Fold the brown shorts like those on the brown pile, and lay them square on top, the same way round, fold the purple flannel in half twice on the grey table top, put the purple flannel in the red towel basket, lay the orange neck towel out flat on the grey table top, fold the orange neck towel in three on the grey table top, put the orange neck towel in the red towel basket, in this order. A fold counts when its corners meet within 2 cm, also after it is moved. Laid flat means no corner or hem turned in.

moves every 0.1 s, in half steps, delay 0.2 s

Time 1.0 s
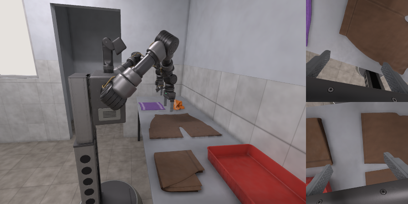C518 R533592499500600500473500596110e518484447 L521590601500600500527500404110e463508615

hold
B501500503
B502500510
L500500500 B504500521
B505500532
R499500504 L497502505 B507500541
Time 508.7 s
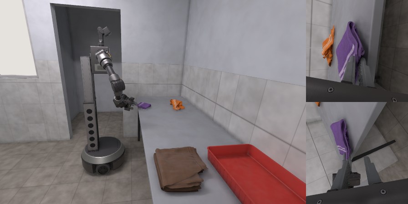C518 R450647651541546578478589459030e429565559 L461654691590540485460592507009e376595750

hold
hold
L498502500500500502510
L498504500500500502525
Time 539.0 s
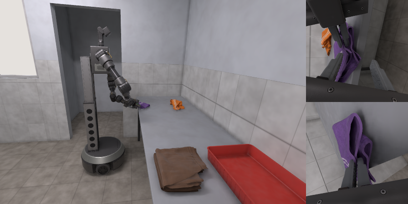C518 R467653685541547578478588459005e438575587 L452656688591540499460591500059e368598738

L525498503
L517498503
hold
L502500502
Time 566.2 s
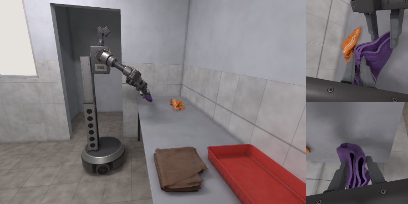C518 R487624689517568571403524500039e461545586 L486608702587545481454588493009e417557779

hold
hold
hold
hold
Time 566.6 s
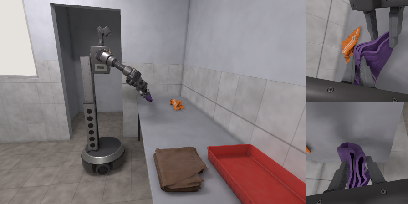C518 R487624688517568571403524500039e461545586 L486608702587545481454588493009e417557779

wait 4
R500500500500500500494
hold
hold
R500498500
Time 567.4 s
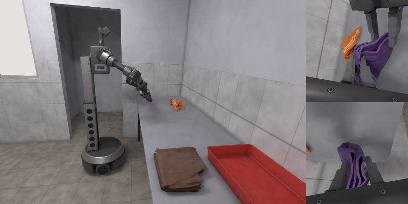C518 R487624688517568571403524500033e461545586 L486608702587545481454588493009e417557779

R500498500500500500495
hold
hold
hold
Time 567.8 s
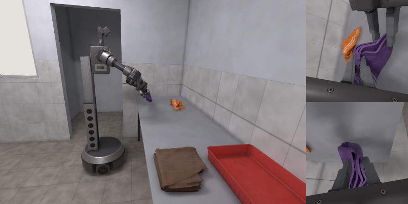C518 R487624688517568571403524500028e461545586 L486608702587545481454588493009e417557779

R500500500500500500494
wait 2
R500500500
R500500500500500498497
hold
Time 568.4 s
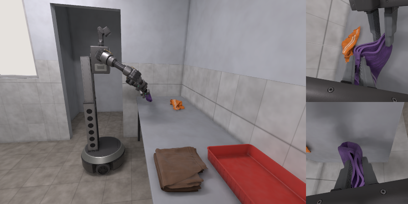C518 R488624688517568571403524500022e461545586 L486608702587545481454588493009e417557779

R500500500500500500500
R502500498
R501502496
R501506494
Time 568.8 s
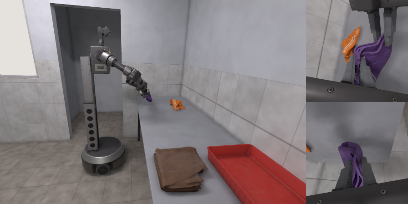C518 R488624688517568571403524500019e461545586 L486608702587545481454588493009e417557779

R501508494
R501508494
R501508494 L500498500500500498500
R501506494
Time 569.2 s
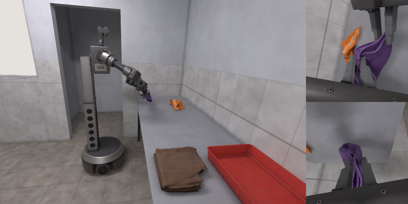C518 R488625687517568571403524500019e461545586 L486608701587545481453588493009e417557779

R501504496
L500500500
hold
hold
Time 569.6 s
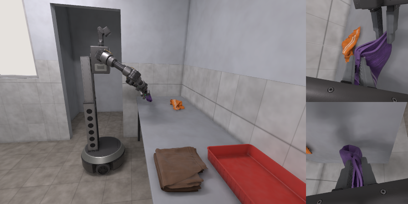C518 R488626686517568571403524500019e461546585 L486608701588544480454588493009e417557779

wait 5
R500498500500500500493
hold
hold
R498500500500500500504
R498500500500500500497
hold
